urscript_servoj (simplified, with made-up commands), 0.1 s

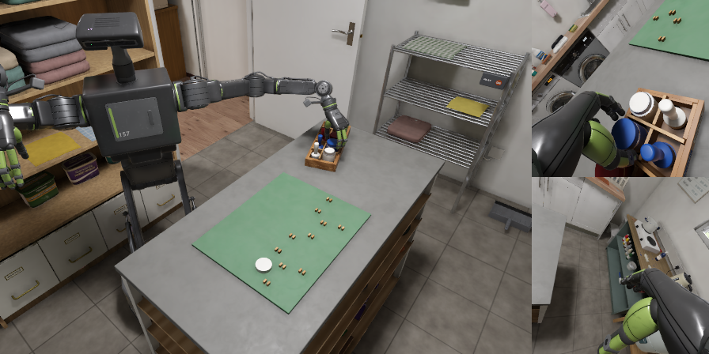R joints 125 64 -80 114 -88 97 -130, 410 -270 381, 0 0 -100, 100 0 0, 96, tips 15 -12 123, 21 106 124, 4 106 125, -13 107 122, -28 104 102. L joints 114 125 -101 69 99 -66 -45, 151 754 79, 0 1 -100, -97 -24 0, 58, tips 15 -10 125, 24 -83 126, 7 -83 126, -10 -41 62, -22 -40 56. Torso joints 423. Base. Camera 1272 53 908, -74 26 -62, 34 94 0
right: servoj([2.1798, 1.1146, -1.4045, 1.9814, -1.5303, 1.7004, -2.2731])
right: rq_move(0)
right: set_thumb([0.015, -0.012, 0.123])
right: set_index([0.021, 0.106, 0.124])
right: set_middle([0.004, 0.106, 0.125])
right: set_ring([-0.013, 0.107, 0.122])
right: set_little([-0.028, 0.104, 0.102])
left: servoj([1.9922, 2.1740, -1.7592, 1.2106, 1.7282, -1.1507, -0.7926])
left: rq_move(100)
left: set_thumb([0.015, -0.010, 0.125])
left: set_index([0.024, -0.083, 0.126])
left: set_middle([0.007, -0.083, 0.126])
left: set_ring([-0.010, -0.041, 0.062])
left: set_little([-0.022, -0.040, 0.056])
set_torso([0.423])
set_base([0.000, 0.000, 0.0000])

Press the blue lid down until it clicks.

left: servoj([1.9856, 2.1726, -1.7481, 1.2140, 1.7275, -1.1567, -0.7868])
left: rq_move(101)
left: set_middle([0.007, -0.084, 0.126])
left: set_ring([-0.010, -0.041, 0.063])
left: set_little([-0.022, -0.040, 0.058])
set_base([0.000, 0.000, -0.0001])
